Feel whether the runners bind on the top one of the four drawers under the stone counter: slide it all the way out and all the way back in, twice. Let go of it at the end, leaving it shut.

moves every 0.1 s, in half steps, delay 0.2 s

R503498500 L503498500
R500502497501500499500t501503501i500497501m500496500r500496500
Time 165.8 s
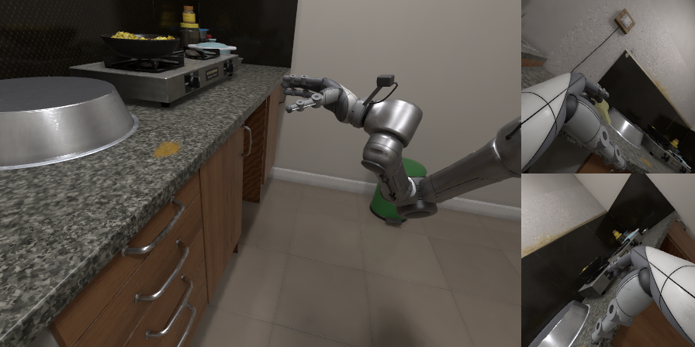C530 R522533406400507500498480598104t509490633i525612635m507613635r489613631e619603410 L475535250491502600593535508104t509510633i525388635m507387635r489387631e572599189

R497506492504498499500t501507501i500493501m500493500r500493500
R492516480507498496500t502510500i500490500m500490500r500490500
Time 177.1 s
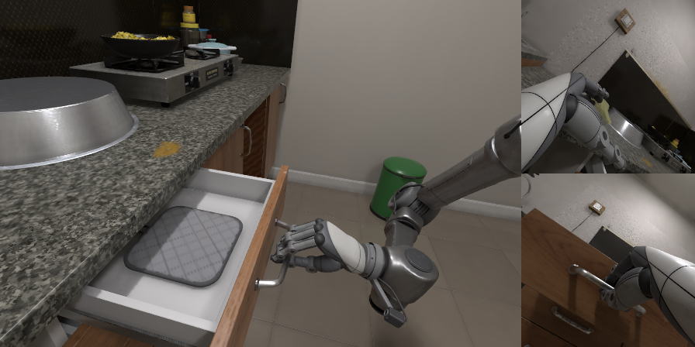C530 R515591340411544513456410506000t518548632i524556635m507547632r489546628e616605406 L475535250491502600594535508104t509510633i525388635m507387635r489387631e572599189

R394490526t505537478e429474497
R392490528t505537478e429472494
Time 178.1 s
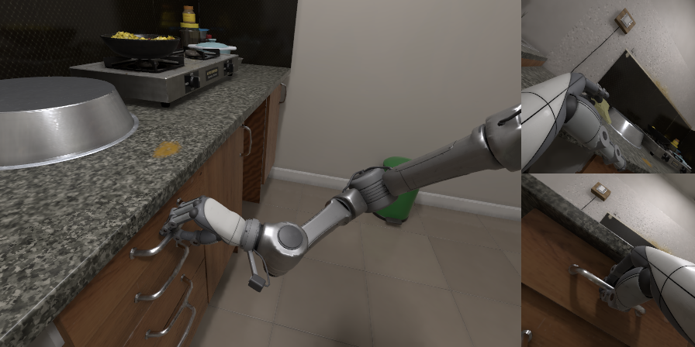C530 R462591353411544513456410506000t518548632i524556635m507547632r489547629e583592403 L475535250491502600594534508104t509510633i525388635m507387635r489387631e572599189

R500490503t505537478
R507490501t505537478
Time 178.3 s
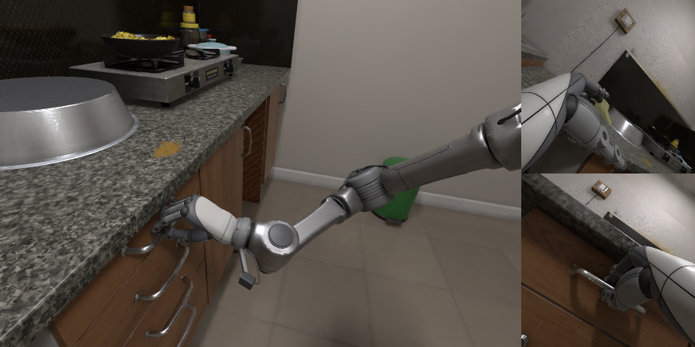C530 R459591353411545513456410506000t518548632i524556635m507547632r489546629e581591402 L475535250491502600594535508104t509510633i525388635m507387635r489387631e572599189

R518490499t505537478
R540490492t505537478
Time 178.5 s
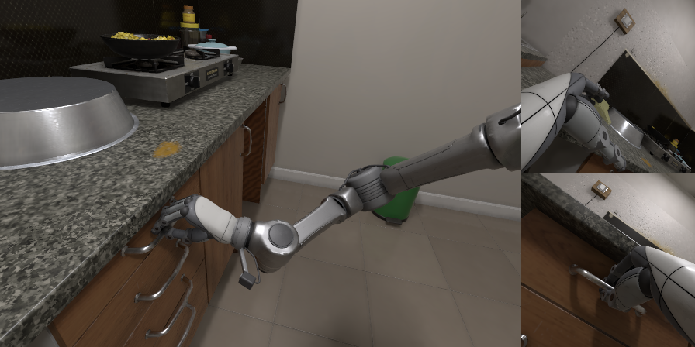C530 R459591353411544513456410506000t518548632i524556635m507547632r489546628e581591402 L475535250491502600593535508104t509510633i525388635m507387635r489387631e572599189

R564490485t505537478
R592490479t505537478e549524513
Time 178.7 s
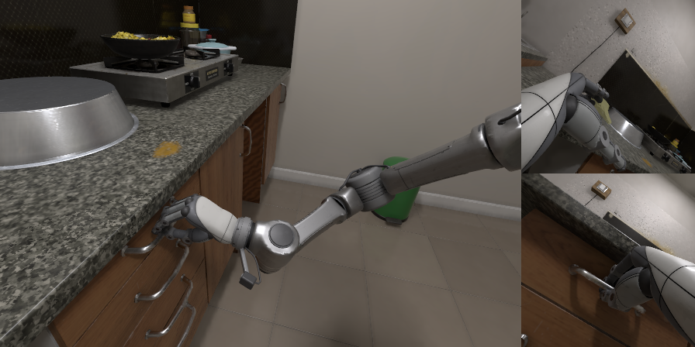C530 R460591353411545513456410506000t518548632i524556635m507547632r489547629e582591402 L475536250491502600594534508104t509510633i525388635m507387635r489387631e572599189

R615490474t505537478m498494497e559528514
R622490472t505537478e565530512
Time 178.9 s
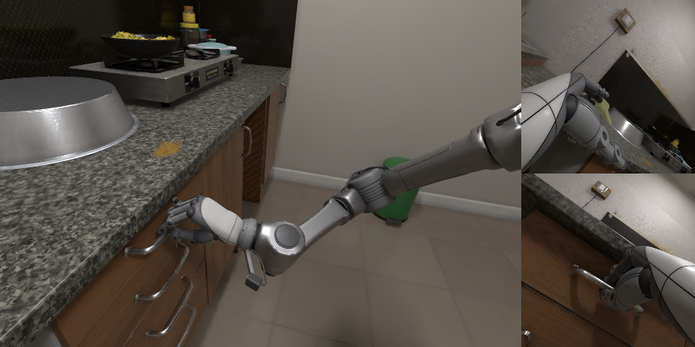C530 R464591352412545513455411506000t518549632i524557635m507548632r489551631e585593403 L474536250491502600594534508104t509510633i525388635m507387635r489387631e572599189

R619490472t505538477r500496498e565528509
R617490474t505538477e565526503
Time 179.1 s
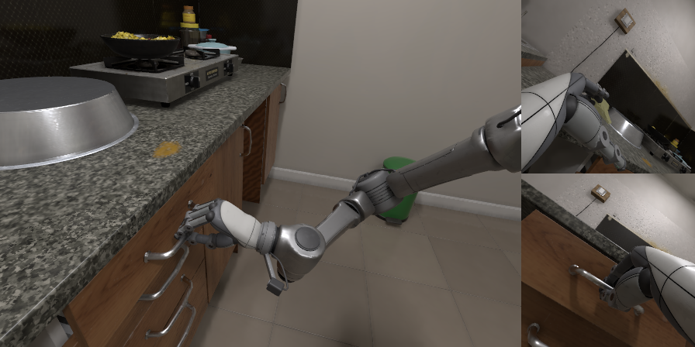C530 R474591350412545513455411506000t518548633i524556635m507547632r489550630e591595405 L475535250491502600594535508104t509510633i525388635m507387635r489387631e572599189

R617492474t505538477e566526502
R619490472t505538477e566526499
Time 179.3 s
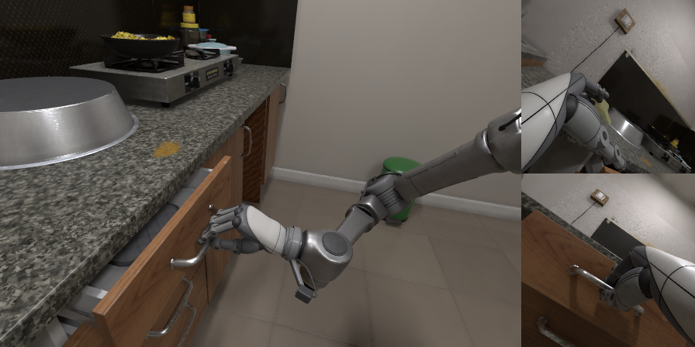C530 R486591347412545513455411506000t518548633i524556635m506547632r489550630e598598406 L475535250491502600594535508104t509510633i525388635m507387635r489387631e572599189

R617490474t505538477e566524496
R617490474t505538477e566522493
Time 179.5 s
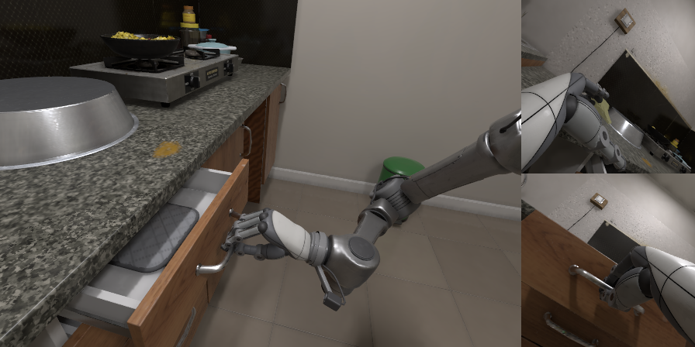C530 R498591344412545513455411506000t518548633i524556635m506547632r489550630e605601406 L475535250491502600594535508104t509510633i525388635m507387635r489387631e572599189

R617492474t505538477e569520490
R617492474t505538477e569518488
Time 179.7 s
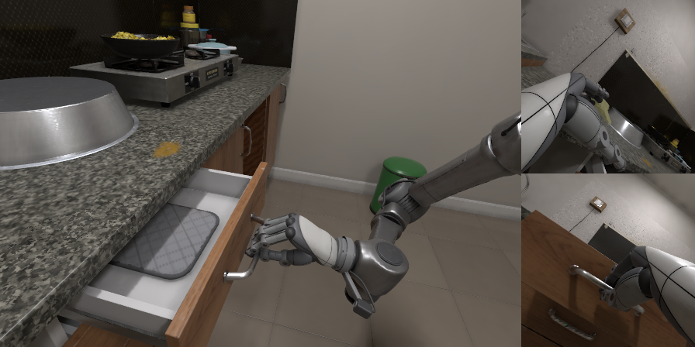C530 R506591342412545513455411506000t518548633i524556635m506546632r489550630e612604406 L475535250491502600594535508104t509510633i525388635m507387635r489387631e572599189

R617492474t505538477e571518486
R617492474t505538477e572516485
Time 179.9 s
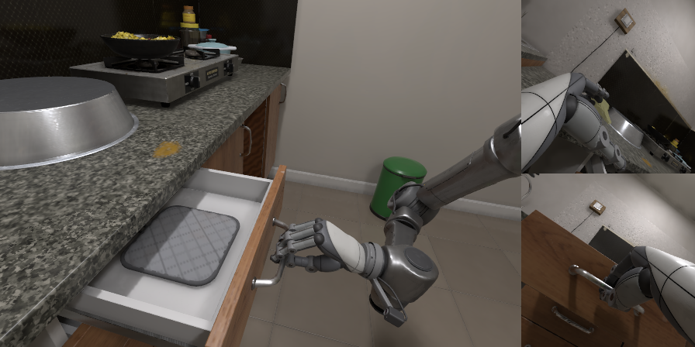C530 R521591338412545513456411506000t518548633i524556635m506546632r489550630e619606406 L475535250491502600594535508104t509510633i525388635m507387635r489387631e572599189

R616492475t505538477e575512485
R616492475t505538477e576508483
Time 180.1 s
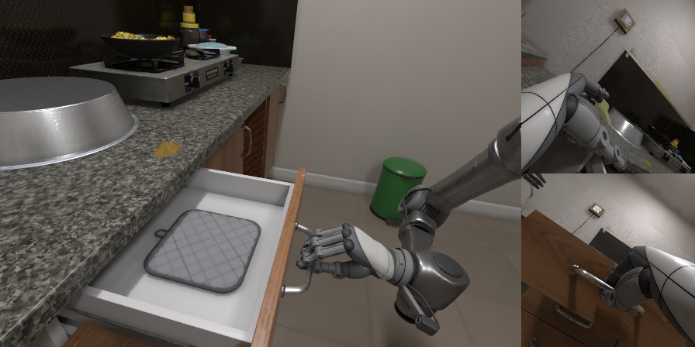C530 R532591336411545513456411506000t518548633i524556635m506546632r489550631e627607405 L475535250491502600594535508104t509510633i525388635m507387635r489387631e572599189

R615492474t505538477e578506482
R613492475t505538477e578502482
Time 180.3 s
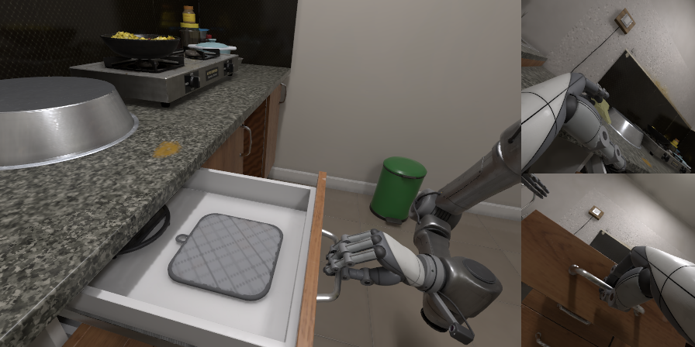C530 R541591334412545513456411506000t518548633i524556635m506546632r489550630e635608403 L475535250491502600594535508104t509510633i525388635m507387635r489387631e572599189

R608492478t505538477e574498483
R592492479t505538477e561496485
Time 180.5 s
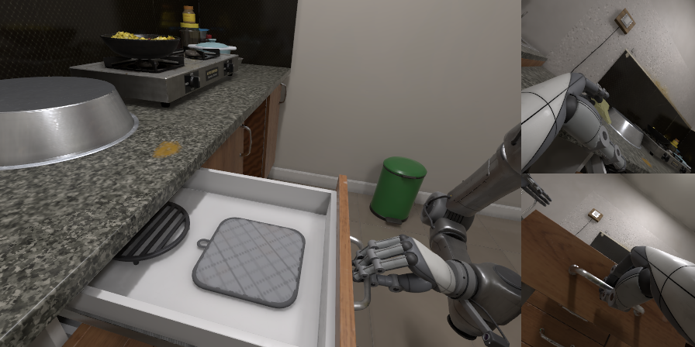C530 R552591331412545513456411506000t518548633i524556635m506546632r489550631e642609402 L475535250491502600594535508104t509510633i525388635m507387635r489387631e572599189

R572492485t505538477e548496486
R550492490t505538477r500496498e533496490
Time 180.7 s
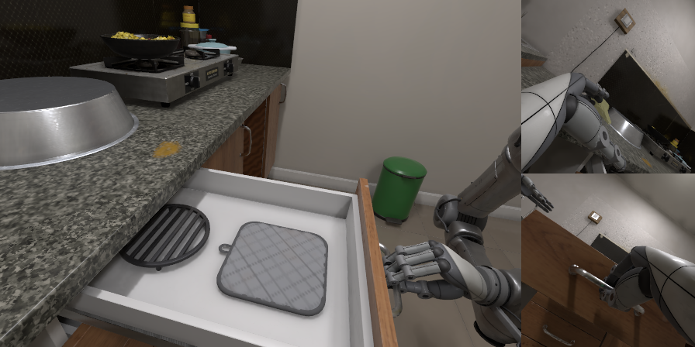C530 R563591328412545513456411506000t518548633i524556635m506546632r489550631e650609401 L475535250491502600594535508104t509510633i525388635m507387635r489387631e572599189

R533492493t505538477
R517492497t505538477
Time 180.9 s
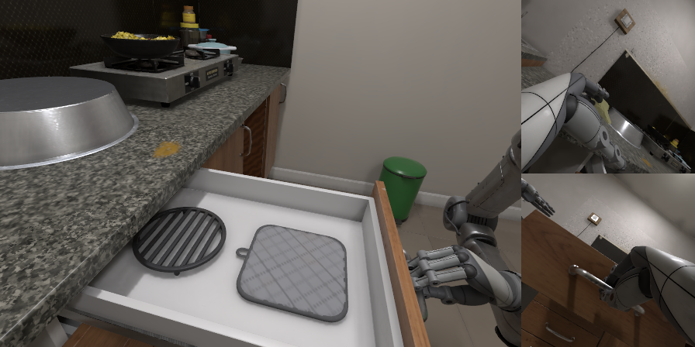C530 R573591326411545513456411506000t518548633i524556635m506546632r489550630e655608400 L475535250491502600593535508104t509510633i525388635m507387635r489387631e572599189

Rt505538477m499495496
Rt505538477
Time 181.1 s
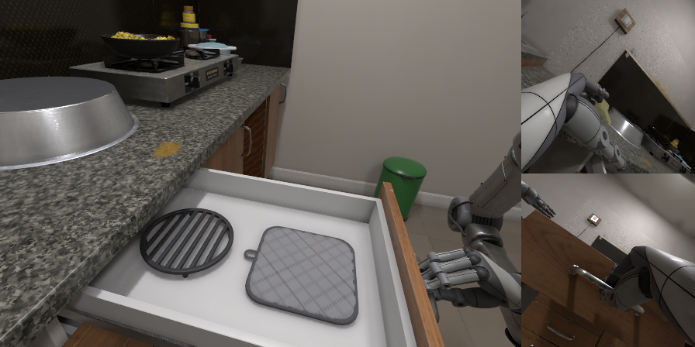C530 R576591325412545513456411506000t518548633i524556635m506546632r489550631e657608399 L475535250491502600594535508104t509510633i525388635m507387635r489387631e572599189

Rt505538477
Rt505538477
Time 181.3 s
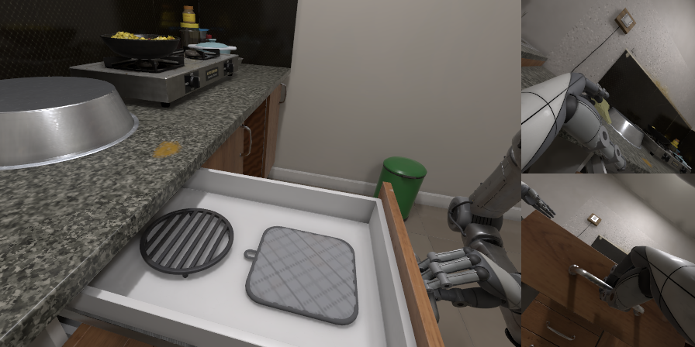C530 R576591325412545513456411506000t518548633i524556635m506547632r488551631e657608399 L475536250491502600594534508104t509510633i525388635m507387635r489387631e572599189

R506492500t505538477
R496492504t505538477
R475492508t505538477
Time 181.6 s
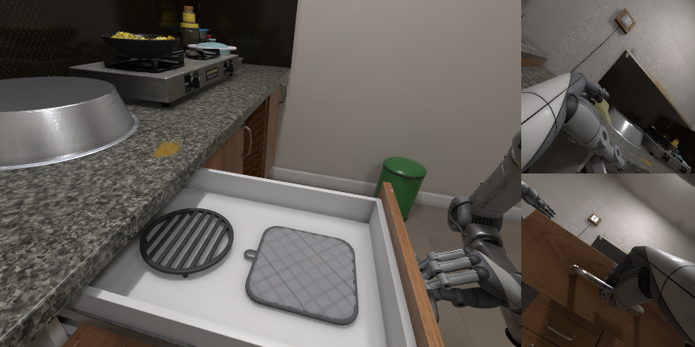C530 R576591325412545513455411506000t518548633i524556635m506546632r488551631e657608399 L475535250491502600594535508104t509510633i525388635m507387635r489387631e572599189

R449492514t505538477
R421492520t505538477
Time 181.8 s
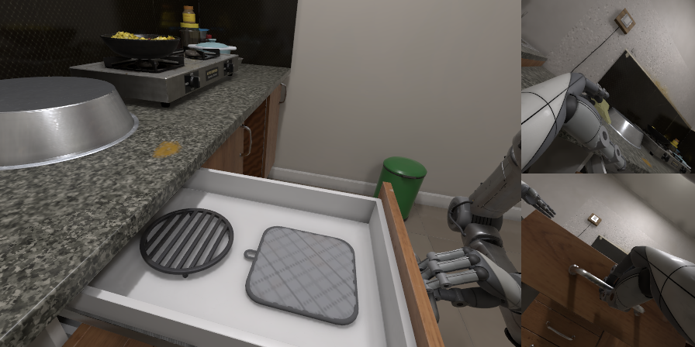C530 R576591325412545513456411506000t518548633i524556635m506546631r489549630e657608400 L475535250491502600593535508104t509510633i525388635m507387635r489387631e572599189

R402492524t505538477e429506508
R392492528t505538477e418504511
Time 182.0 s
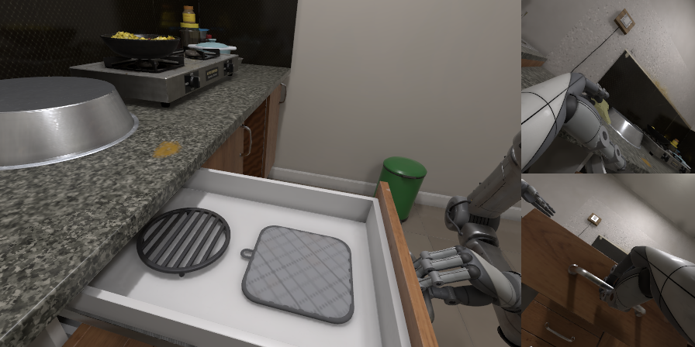C530 R572591326411545513456410506000t518548633i524556635m506546631r489547629e654608400 L476535250491502600593535508104t509510633i525388635m507387635r489387631e572599189

R390492528t505538477e418500511
R390490528t505538477e419496510
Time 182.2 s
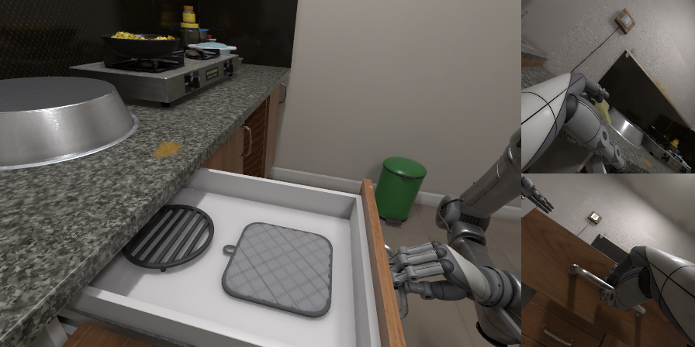C530 R562591329411544513456410506000t518548633i524556635m506546631r489547629e647609401 L475535250491502600594535508104t509510633i525388635m507387635r489387631e572599189

R390490528t505538477e422492510
R391490526t505538477e422488510
